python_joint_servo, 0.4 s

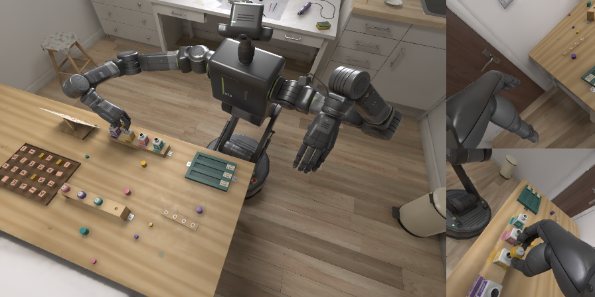R joints 87 63 -60 78 119 -105 -75, 464 -362 137, -4 0 -100, -18 98 1, 19, tips 15 29 124, 24 63 125, 6 62 124, -10 43 55, -22 42 50. L joints 155 79 -92 118 102 -103 40, 349 351 336, 0 0 -100, -100 0 0, 96, tips 15 12 123, 21 -106 124, 4 -106 125, -13 -107 122, -28 -104 102. Torso joints 190. Base. Camera 793 308 901, -48 -25 -84, -50 87 2
right.servo_j([1.519, 1.091, -1.039, 1.364, 2.078, -1.828, -1.317])
right.gripper.move(0.019)
right.move_thumb(0.015, 0.029, 0.124)
right.move_index(0.024, 0.063, 0.125)
right.move_middle(0.006, 0.062, 0.124)
right.move_ring(-0.010, 0.043, 0.055)
right.move_little(-0.022, 0.042, 0.050)
left.servo_j([2.710, 1.381, -1.605, 2.063, 1.772, -1.802, 0.704])
left.gripper.move(0.096)
left.move_thumb(0.015, 0.012, 0.123)
left.move_index(0.021, -0.106, 0.124)
left.move_middle(0.004, -0.106, 0.125)
left.move_ring(-0.013, -0.107, 0.122)
left.move_little(-0.028, -0.104, 0.102)
torso.move(0.190)
base.move(0.000, 0.000, 0.000)

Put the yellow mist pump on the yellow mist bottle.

right.servo_j([1.464, 1.105, -1.041, 1.383, 2.066, -1.782, -1.351])
right.gripper.move(0.004)
right.move_thumb(0.018, 0.048, 0.118)
right.move_index(0.022, 0.053, 0.122)
right.move_middle(0.006, 0.056, 0.122)
right.move_ring(-0.010, 0.043, 0.056)
right.move_little(-0.021, 0.042, 0.050)
left.servo_j([2.709, 1.382, -1.606, 2.064, 1.771, -1.801, 0.704])
